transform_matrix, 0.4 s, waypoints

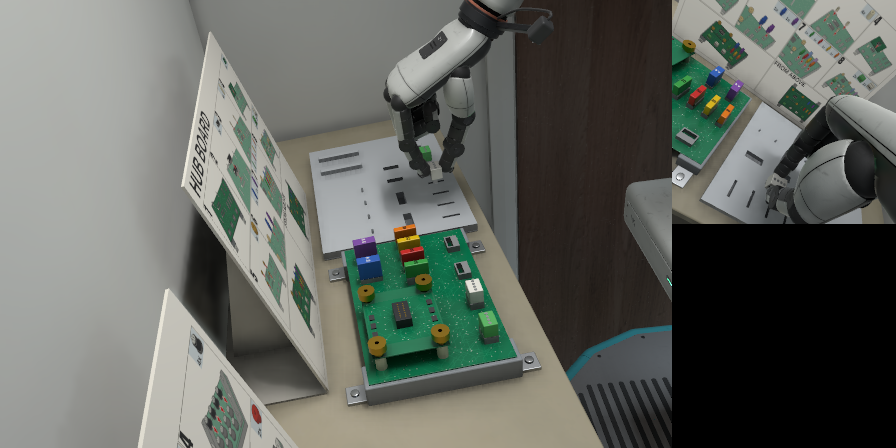R 486 -20 70, 2 0 -100, 99 10 1, 2, tips 21 50 177, 22 81 179, 10 64 89, -15 61 79, -31 60 72. Camera 528 809 561, 11 -82 -57, -99 -2 -17
matrix: -0.103 0.995 0.015 0.486 0.995 0.104 -0.004 -0.020 -0.006 0.015 -1.000 0.070; gripper: 0.002; thumb: 0.021 0.050 0.177; index: 0.022 0.081 0.179; middle: 0.010 0.064 0.089; ring: -0.015 0.061 0.079; little: -0.031 0.060 0.072

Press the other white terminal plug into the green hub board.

matrix: -0.095 0.995 0.004 0.477 0.995 0.095 0.008 0.115 0.008 0.005 -1.000 0.068; gripper: 0.001; thumb: 0.023 0.066 0.172; index: 0.025 0.066 0.173; middle: 0.009 0.064 0.089; ring: -0.015 0.062 0.079; little: -0.030 0.059 0.073
